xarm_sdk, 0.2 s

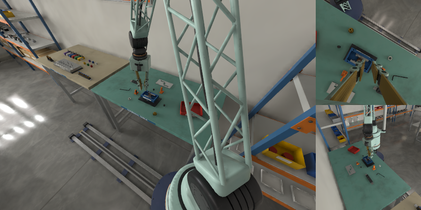R 737 46 132, 1 1 -100, 50 86 2, 27. Base. Head -21 48. Camera 53 182 686, 63 -24 -74, -35 -94 0
arm.set_servo_cartesian([737.1, 45.9, 132.2, 179.1, 0.3, 149.8])
arm.set_gripper_position(132)
base.move(0.0, 0.0, 0.0)
head.move(-20.6, 47.8)

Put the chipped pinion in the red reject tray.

arm.set_servo_cartesian([723.4, 9.4, 132.3, 180.2, -0.1, 149.0])
